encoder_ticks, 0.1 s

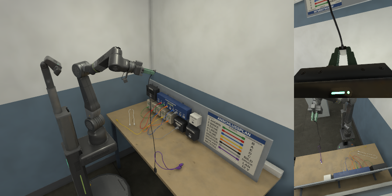R joints 67 3 56 50 70 -44, 350 -385 717, 90 -28 -35, 30 95 1, 19. Torso joints 545. Base. Camera -244 -1195 1053, 50 74 -45, 82 -57 -3
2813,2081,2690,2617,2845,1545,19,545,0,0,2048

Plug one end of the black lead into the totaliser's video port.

2804,2072,2686,2613,2820,1566,0,545,0,0,2048
